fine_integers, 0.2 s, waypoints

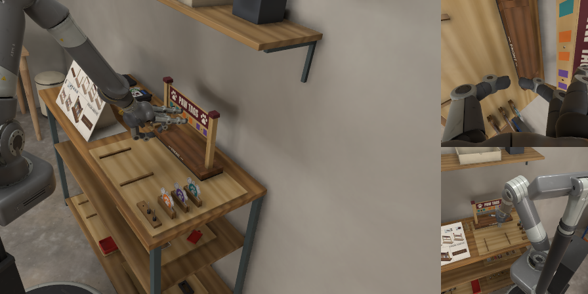R 580 -141 169, 53 -25 -81, 57 -61 55, 14, tips 0 -20 158, 30 122 160, 0 18 160, -30 122 159. Base. Camera -377 -841 937, 75 33 -57, 47 -88 10
58039,-14082,16940,24050,10424,5539,1411,0,-1974,15759,3034,12190,15951,0,1767,15991,-3034,12208,15935,0,0,0

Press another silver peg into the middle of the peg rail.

57120,-14445,16633,24866,10058,5285,1451,0,-1954,15750,3034,12523,15627,0,1729,15934,-3034,12583,15570,1,0,0
